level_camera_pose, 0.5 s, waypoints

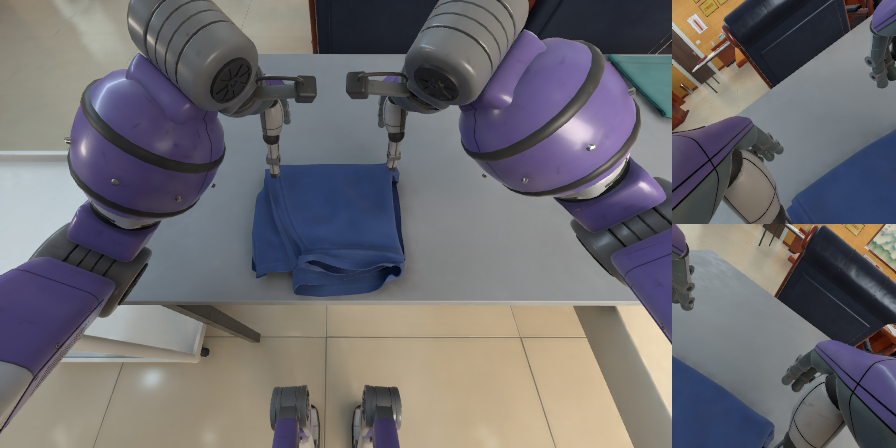R 86 308 335, 0 100 0, 0 0 100, 80, tips 15 -1 124, 21 94 126, 4 94 126, -12 94 122. L -92 309 330, 0 100 0, -1 0 -100, 96, tips 15 12 123, 21 -105 124, 4 -106 126, -13 -107 122. Base. Head 0 60. Camera 1191, 0 87 50, 100 0 0
R521577334500600500500500600080t500500500i500500500m500500500r500500500 L477577333500600500499500400096t500500500i500500500m500500500r500500500 B500500500 E500500

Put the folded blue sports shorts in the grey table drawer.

R521579336500600497500503600079 L477579335500600497499497400085t500490501i500508501m500511500r500512500 E500499
